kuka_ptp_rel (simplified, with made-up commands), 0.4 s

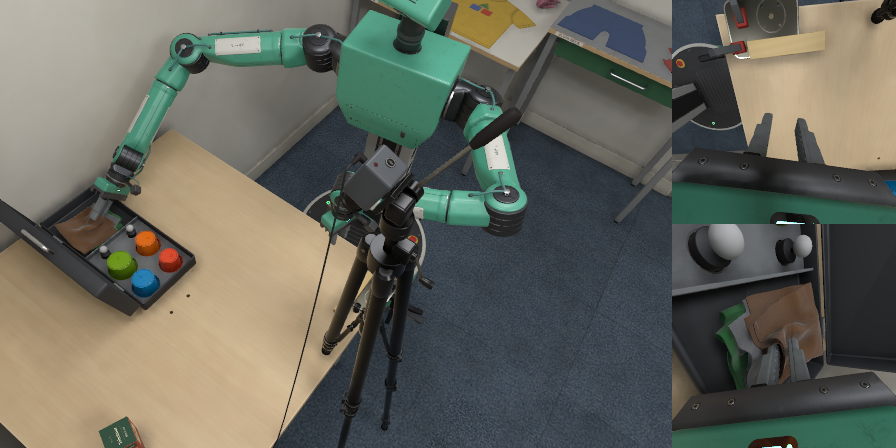R joints 68 68 -104 64 -126 6 -44, 694 -686 53, 77 -13 -62, 62 -10 78, 13. L joints 99 24 -105 109 -85 77 -32, 506 38 225, -1 0 -100, 91 -41 -1, 30. Torso joints 623. Base. Camera 1295 265 1418, -56 -17 -81, -43 90 11

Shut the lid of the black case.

R: PTP_REL {A1 -1.03, A2 0.64, A3 1.65, A4 0.89, A5 -1.23, A6 0.54, A7 0.46}
